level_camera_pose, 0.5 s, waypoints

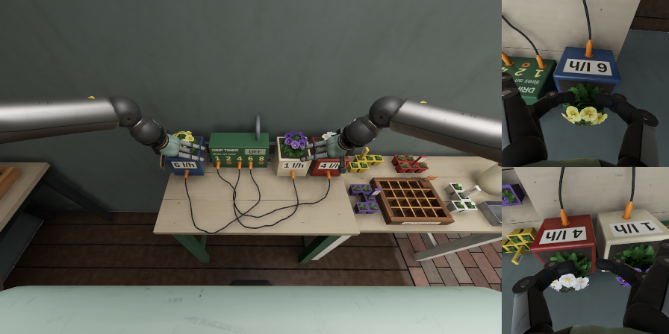R 301 594 483, -2 92 38, -100 -3 1, 28, tips 0 -24 128, 23 103 129, 0 22 131, -23 103 129. L -287 598 489, 4 93 37, -100 3 3, 29, tips 0 24 129, 23 -103 129, 0 -22 131, -23 -103 129. Base. Head 0 54. Camera 1608, 0 81 58, 100 0 0
R575648371498592538400497501028t500500500i500500500m500500500r500500500 L428649372504593537400503503029t500500500i500500500m500500500r500500500 B500500500 E500500

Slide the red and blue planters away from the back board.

R586646373500592538400499502028t500499500 L429646374500593538400500501028r500501500 E499500
